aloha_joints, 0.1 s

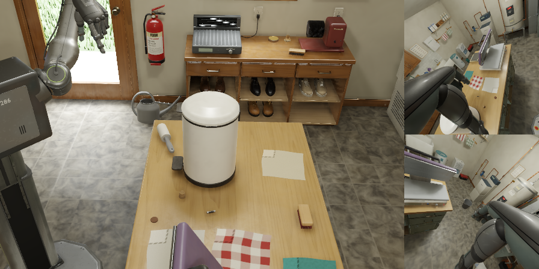R joints 67 58 85 54 -115 13, 689 -496 1486, 0 0 -100, 100 0 0, 114, tips 18 -13 147, 25 124 148, 5 125 149, -15 125 145, -33 123 122. L joints 53 146 124 -37 76 -145, 266 342 1621, 0 0 -100, -100 0 0, 83, tips 18 13 147, 19 -124 148, 7 -52 89, -12 -48 79, -25 -46 71. Torso joints 909. Camera 1510 -324 2253, -57 55 -60, 69 72 1
[0.919, 2.545, 2.169, -0.651, 1.333, -2.538, 0.73, 0.018, 0.013, 0.147, 0.019, -0.124, 0.148, 0.007, -0.052, 0.089, -0.012, -0.048, 0.079, -0.025, -0.046, 0.071, 1.166, 1.007, 1.481, 0.941, -2.002, 0.230, 1.00, 0.018, -0.013, 0.147, 0.025, 0.124, 0.148, 0.005, 0.125, 0.149, -0.015, 0.125, 0.145, -0.033, 0.123, 0.122, 0.909]

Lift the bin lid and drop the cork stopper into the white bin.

[0.912, 2.535, 2.177, -0.663, 1.338, -2.535, 0.72, 0.018, 0.013, 0.147, 0.018, -0.121, 0.149, 0.007, -0.052, 0.089, -0.012, -0.048, 0.079, -0.025, -0.046, 0.072, 1.167, 1.008, 1.481, 0.941, -2.002, 0.230, 1.00, 0.018, -0.013, 0.147, 0.025, 0.124, 0.148, 0.005, 0.125, 0.149, -0.015, 0.125, 0.145, -0.033, 0.123, 0.122, 0.909]
